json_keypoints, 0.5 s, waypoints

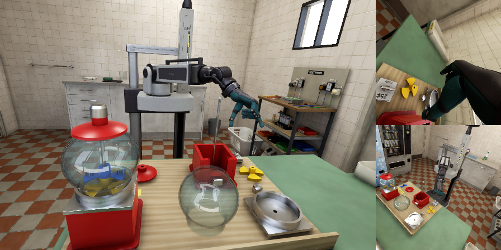R 614 329 192, 48 -15 -86, 40 91 7, 64, tips 15 -9 122, 16 103 119, 6 36 89, -9 31 79, -18 32 70. Base. Camera 1234 -17 401, -93 17 -32, 16 98 6
{"arm": {"points": [556.2, 346.2, 295.6, 597.4, 290.4, 189.1, 631.0, 367.2, 195.0], "thumb": [15.3, -9.3, 122.4], "index": [15.9, 103.2, 118.6], "middle": [6.1, 36.2, 88.5], "ring": [-8.9, 31.2, 78.7], "little": [-17.9, 31.8, 70.1]}, "base": [0.0, 0.0, 0.000]}

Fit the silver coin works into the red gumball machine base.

{"arm": {"points": [563.3, 344.2, 277.1, 581.3, 294.0, 163.0, 629.1, 352.8, 170.1], "thumb": [15.4, -2.3, 122.2], "index": [16.0, 99.1, 119.7], "middle": [6.5, 35.8, 86.7], "ring": [-8.9, 31.0, 78.0], "little": [-17.6, 32.2, 70.9]}}
